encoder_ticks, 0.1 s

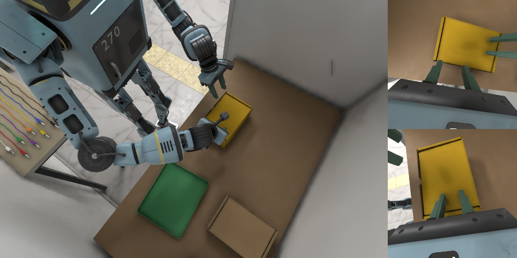R joints 65 30 -74 78 88 -53 -44, 523 -69 90, 12 61 -79, 98 -19 1, 31. L joints 36 6 -38 108 11 -104 31, 457 60 140, 41 -8 -91, -18 -98 1, 48. Torso joints 516. Base. Camera 608 -405 876, -21 33 -92, 89 46 -4
2793,2389,1211,2934,3050,1448,1549,31,2458,2114,1617,3275,2171,865,2406,48,516,0,0,2048

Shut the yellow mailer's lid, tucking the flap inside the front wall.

2811,2420,1206,2995,3011,1442,1615,32,2462,2116,1620,3272,2174,867,2403,45,515,0,0,2048
